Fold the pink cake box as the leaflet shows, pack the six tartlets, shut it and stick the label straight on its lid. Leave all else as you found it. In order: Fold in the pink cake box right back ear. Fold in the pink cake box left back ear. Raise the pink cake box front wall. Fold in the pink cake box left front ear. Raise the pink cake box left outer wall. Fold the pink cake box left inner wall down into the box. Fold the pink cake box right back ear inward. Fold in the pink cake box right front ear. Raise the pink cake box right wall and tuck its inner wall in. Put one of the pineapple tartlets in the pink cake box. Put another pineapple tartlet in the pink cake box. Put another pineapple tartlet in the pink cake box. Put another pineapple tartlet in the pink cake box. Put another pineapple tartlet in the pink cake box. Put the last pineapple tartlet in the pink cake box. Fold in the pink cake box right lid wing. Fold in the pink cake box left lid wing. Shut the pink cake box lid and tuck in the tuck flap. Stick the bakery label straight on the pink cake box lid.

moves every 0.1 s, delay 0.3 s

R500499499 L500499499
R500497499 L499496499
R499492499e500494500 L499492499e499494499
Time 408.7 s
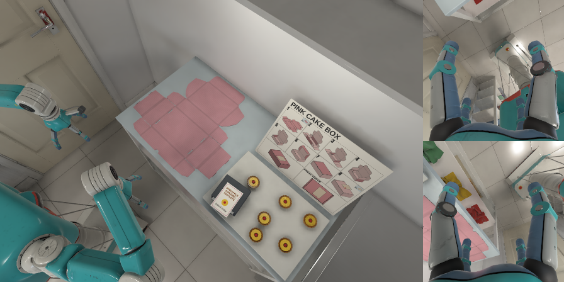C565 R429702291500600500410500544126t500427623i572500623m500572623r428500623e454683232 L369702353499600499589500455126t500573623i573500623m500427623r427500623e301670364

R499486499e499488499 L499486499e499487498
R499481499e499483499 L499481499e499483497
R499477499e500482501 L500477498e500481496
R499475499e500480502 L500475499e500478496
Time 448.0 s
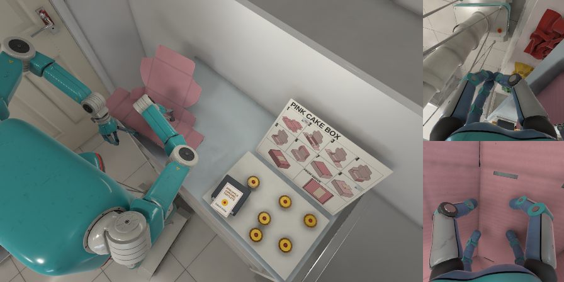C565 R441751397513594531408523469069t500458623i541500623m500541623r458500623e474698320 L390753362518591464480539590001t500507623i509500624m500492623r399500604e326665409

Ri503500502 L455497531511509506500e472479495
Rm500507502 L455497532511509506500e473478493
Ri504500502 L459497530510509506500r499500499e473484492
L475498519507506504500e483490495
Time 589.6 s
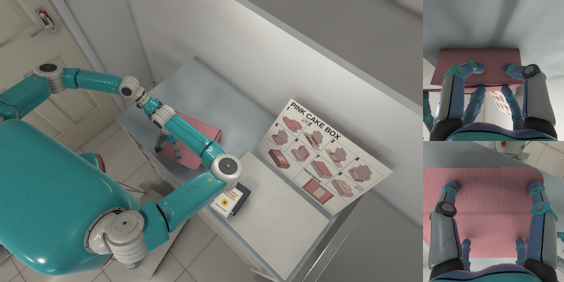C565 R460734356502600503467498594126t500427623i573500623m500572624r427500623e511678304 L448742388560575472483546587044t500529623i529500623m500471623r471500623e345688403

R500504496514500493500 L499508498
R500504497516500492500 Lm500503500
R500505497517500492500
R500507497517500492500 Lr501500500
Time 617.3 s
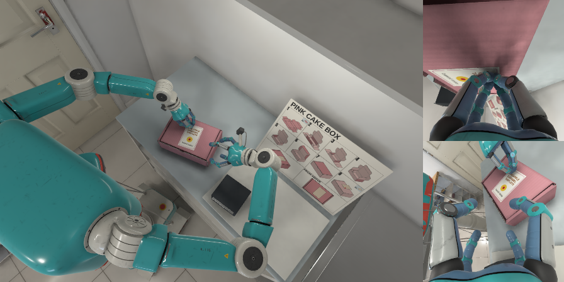C565 R505710337425553539549585480070t500458623i541500623m500542623r459500623e524684247 L476738379542588479476533591000t500504624i506500624m500494623r493500624e383677388

L482476502500499501500t500522501i523500500m500475501r476500501
L467476506501498502500t500517500i520500501
L459477507t500507499
L458477506500499502500
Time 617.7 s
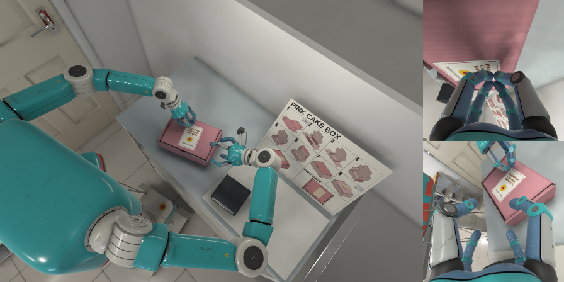C565 R505710337425553539549585480070t500458623i541500623m500542623r459500623e524684247 L475732379541589479476533591024t500521624i516500622m500483622r482500623e379673392

L458477505500499503500
L459476506501498503500
L459476507501498502500
L462478506501499502500
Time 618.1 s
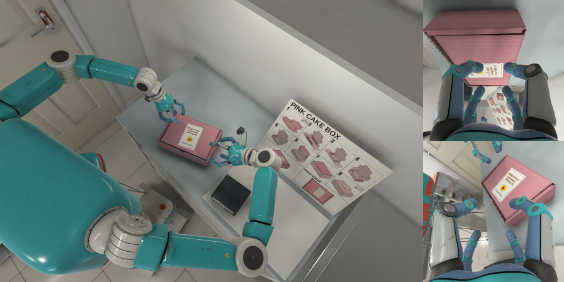C565 R505710337425553539549585480070t500458623i541500623m500542623r459500623e524684247 L457722382540590482472531591049t500531623i531500623m500469623r468500623e363666403

L477486503
L492494500
hold
hold
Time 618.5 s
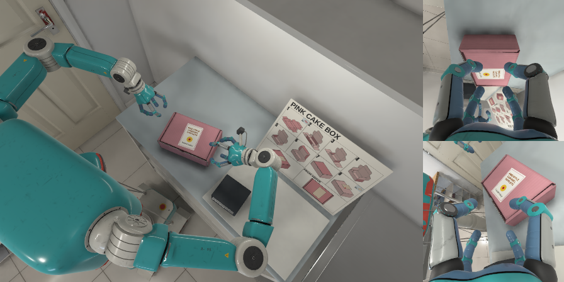C565 R505710337425553539549585480070t500458623i541500623m500542623r459500623e524684247 L441713385538591484469528591049t500531623i532500623m500468623r468500623e350660408

hold
hold
hold
hold
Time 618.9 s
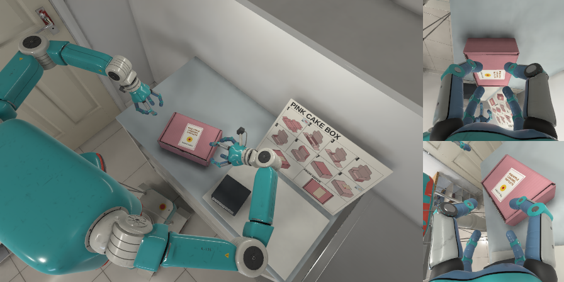C565 R505710337425553539549585480070t500458623i541500623m500542623r459500623e524684247 L440713385537591484469528591049t500531623i532500623m500468623r468500623e349660408

hold
hold
hold
hold
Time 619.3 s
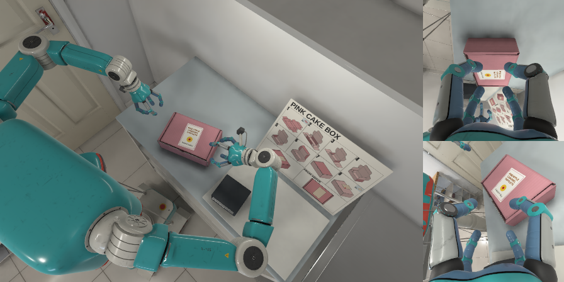C565 R505710337425553539549585480070t500458623i541500623m500542623r459500623e524684247 L440713385537591484469528591049t500531623i532500623m500468623r468500623e350660408

hold
hold
hold
hold
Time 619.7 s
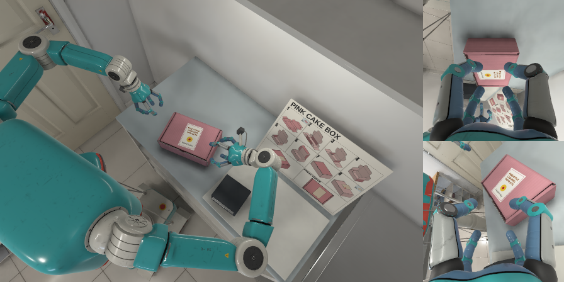C565 R505710337425553539549585480070t500458623i541500623m500542623r459500623e524684247 L440713385537591484469528591049t500531623i532500623m500468623r468500623e350660408

done
